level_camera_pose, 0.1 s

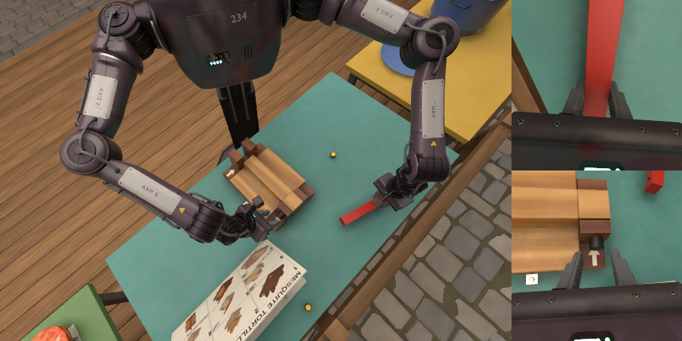R -9 761 163, 55 78 29, 66 -20 -72, 38. L 376 840 237, 0 100 0, -46 0 89, 30. Base. Camera 880, -7 91 40, 100 8 0
R498690291555578529566480428038 L594710309500600500454500589030 B500500500

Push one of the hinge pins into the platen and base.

R499693292555578528566479428038 L594714309500600500454500589000
